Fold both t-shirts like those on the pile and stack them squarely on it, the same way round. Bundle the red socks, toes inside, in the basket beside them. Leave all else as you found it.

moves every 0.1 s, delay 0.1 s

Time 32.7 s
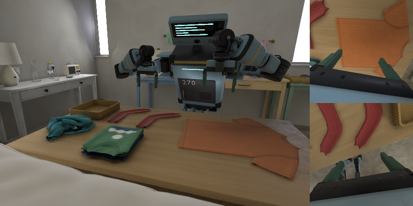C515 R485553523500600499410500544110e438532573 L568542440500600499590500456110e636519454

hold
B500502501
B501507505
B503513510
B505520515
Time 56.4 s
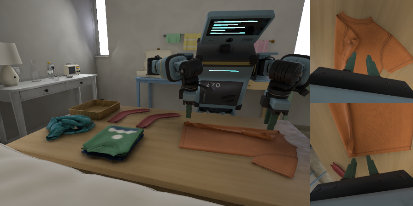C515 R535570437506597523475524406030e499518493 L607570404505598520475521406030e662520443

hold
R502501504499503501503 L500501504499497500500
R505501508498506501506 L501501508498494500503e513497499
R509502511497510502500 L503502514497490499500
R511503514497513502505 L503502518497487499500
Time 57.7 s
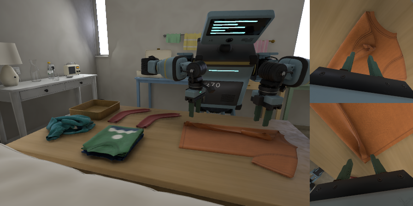C515 R546574451504600507431508428054e490518502 L610574421500600507523507403039e683521443

R507505510496515503500 L502505512496486499500e507497501
R506505510496515502500 L502505511496486500503e506499501
R505505509497515502500 L502505510497487500500e505501501
R505505508499515501500 L502505510499487500500e505501501
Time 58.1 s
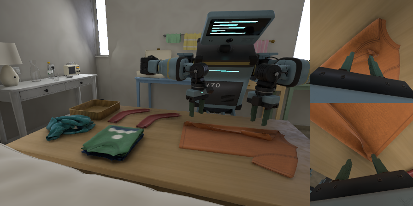C515 R549576455501600500416501445059e489518503 L611576427499600501543501410042e686520444

R505505508500515501500 L502506509500488500500e504501501
R505505508500515500500 L502505509500488500500
R505505507500515500500 L502505509500488500500
R504506507500515500500 L502506508500488499500
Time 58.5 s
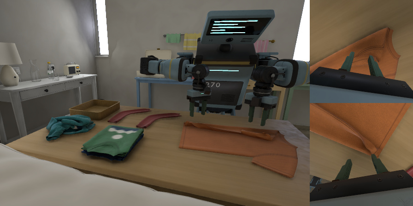C515 R551578458500600500407500463059e489518503 L611578430499600500557500418042e687520444

R504506506500515500500 L501507506500488499500
R503506505500515500500 L501508506500489500500
R502508504500515500500 L501508505500489500500
R502509503500514500500 L501509503500488500500
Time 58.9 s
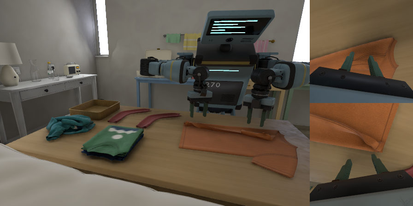C515 R552580461500600500401500486059e489520503 L612581433500600500571500430042e688522444

R500511501500513500500 L500511500500490500500
R499512498500511500500 L500513499500492500500
R499511497500508500500 L499512499500495500500
R500509498500505500500 L499509499500497500500
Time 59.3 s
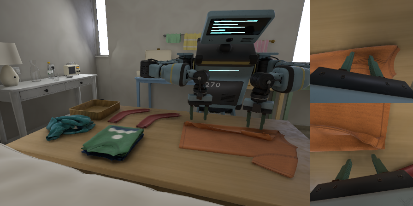C515 R553585461500600500400500506059e489523503 L612586434500600500581500442042e688525444

R500505499
hold
hold
R499500498 L499500498
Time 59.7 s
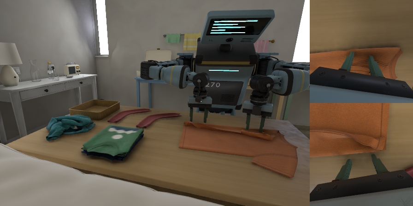C515 R553587461500600500401500510059e489524502 L612588434500600500583500444042e687526444

R499500496e499496500 L498500495
R498500493 L497500492e497498499
R497500490500501500500 L496500489e496498499
R497500489 L496500488e495499499
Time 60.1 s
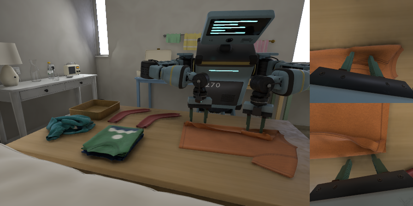C515 R552588459500600500401500510059e490523502 L611588431500600500583500444042e686526444

R497500490 L495500488500499501500e495499499
R497500490 L495500488
R497500489 L495500488500500500500
R498500490 L495500489
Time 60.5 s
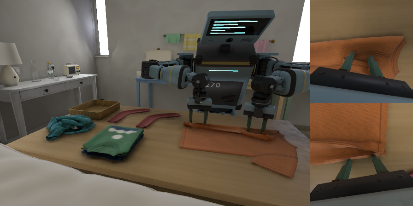C515 R550588454500600500401500511059e491523501 L609588426500600500583500444042e684526444

R497500490 L496500489
R497500489 L496500489
R497500489 L495500488
R497500490 L495500488
